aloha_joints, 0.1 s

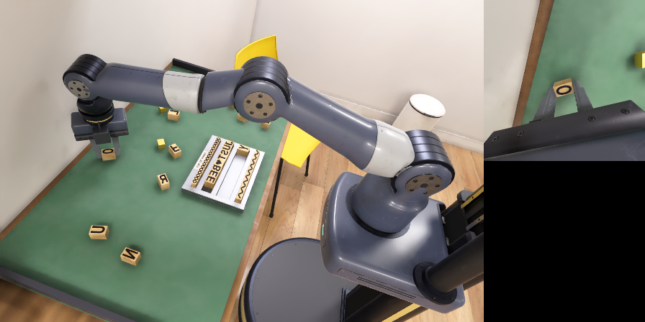R joints -9 79 15 -3 84 63, 745 101 34, 4 -5 -100, -80 -60 0, 31. Torso joints 516. Base. Camera 351 536 627, 9 -68 -73, -94 -29 15
[-0.164, 1.375, 0.264, -0.059, 1.474, 1.098, 0.29, 0.516, 0.000, 0.000, 0.000]

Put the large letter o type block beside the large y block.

[-0.164, 1.376, 0.258, -0.060, 1.478, 1.098, 0.20, 0.516, 0.000, 0.000, 0.000]
